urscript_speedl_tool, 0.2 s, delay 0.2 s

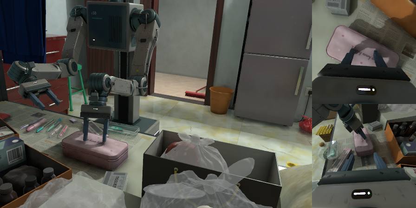R -403 361 945, 74 50 -45, -51 0 -86, 60. L -202 445 838, -1 91 -42, -100 0 3, 59. Camera 522, 2 34 94, 100 -5 0

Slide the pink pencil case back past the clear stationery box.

speedl(in_tool([0.000, 0.000, -0.001, 0.00, 0.00, 0.00]), a=5) # right
rq_move(117) # right
speedl(in_tool([-0.022, -0.186, -0.009, -0.02, -0.04, -0.01]), a=5) # left
rq_move(117) # left
